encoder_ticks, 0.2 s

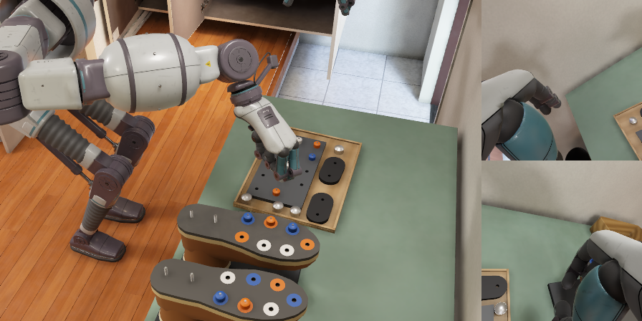R joints -10 114 49 109 69 -77 81, 759 -462 184, 1 0 -100, 78 -63 1, 9, tips 24 37 133, 26 79 135, 9 54 93. L joints 142 27 -75 100 71 -98 70, 760 -24 346, 0 0 -100, -100 0 0, 119, tips 22 14 152, 30 -130 154, 6 -130 154. Torso joints 271. Base. Camera 921 -1332 1052, -19 70 -69, 97 26 0
1937,3350,2607,3283,2830,1173,2973,9,24,37,133,26,79,135,9,54,93,3659,2354,1190,3191,2861,939,2842,119,22,14,152,30,-130,154,6,-130,154,271,0,0,2048

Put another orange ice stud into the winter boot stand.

1894,3353,2611,3322,2800,1211,2997,9,24,37,133,26,79,135,9,54,93,3659,2354,1190,3191,2861,939,2842,119,22,14,152,30,-130,154,6,-130,154,271,0,0,2048
